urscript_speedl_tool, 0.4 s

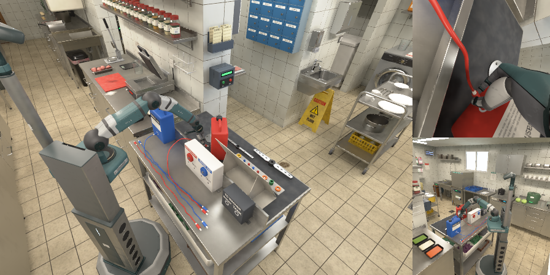R -9 1072 1216, 37 84 -39, 4 41 91, 6, tips 15 29 125, 16 54 126, 7 45 62. Base. Camera 1138, 0 64 77, 100 -1 0

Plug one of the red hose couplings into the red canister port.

speedl(in_tool([-0.009, 0.000, 0.008, -0.12, -0.24, 0.07]), a=5)
rq_move(255)
set_thumb([0.001, 0.003, -0.002])
set_index([0.003, -0.004, -0.001])
set_middle([0.000, 0.000, 0.000])
set_base([0.000, 0.000, 0.000])
